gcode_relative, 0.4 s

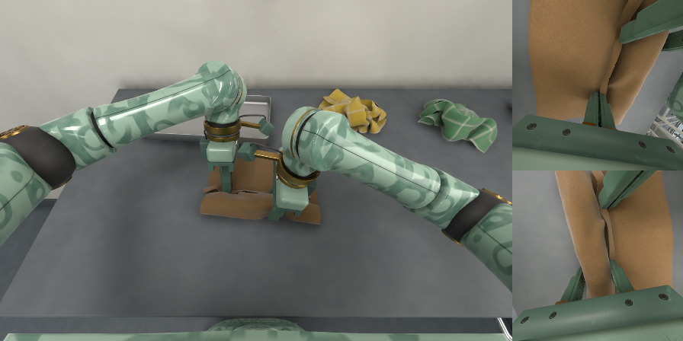R 377 -38 879, 1 21 -98, 100 -5 0, 43. L 423 64 877, -37 1 -93, -93 2 37, 2. Base. Head 0 55. Camera 156 0 1318, 57 0 -82, 0 -100 0

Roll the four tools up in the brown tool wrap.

T1 G91 G1 X0.0 Y0.0 Z0.0 A0.0 B0.0 C0.0 S39.4
T2 G91 G1 X10.5 Y0.3 Z7.2 A0.0 B0.0 C0.0 S31.1
